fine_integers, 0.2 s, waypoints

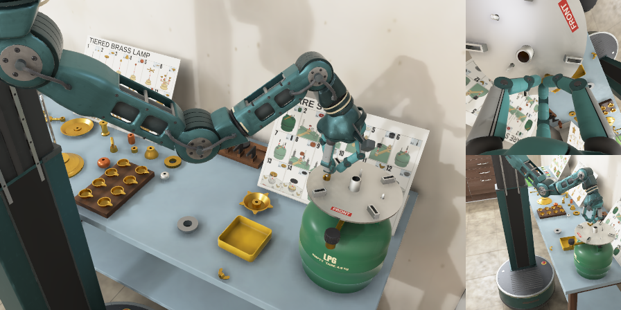R 526 360 295, 0 0 -100, -93 -38 0, 3, tips 0 -13 148, 7 4 147, -7 4 147. Base. Camera 717 -436 928, -39 69 -61, 87 49 0
52575,35963,29531,26060,-17495,27,308,0,-1329,14840,724,418,14706,-682,394,14725,0,0,0

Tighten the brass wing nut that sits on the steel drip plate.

52509,35907,29562,26098,-17531,18,2376,0,-2005,15213,1751,1053,15185,-1712,1030,15204,-3,-1,-3
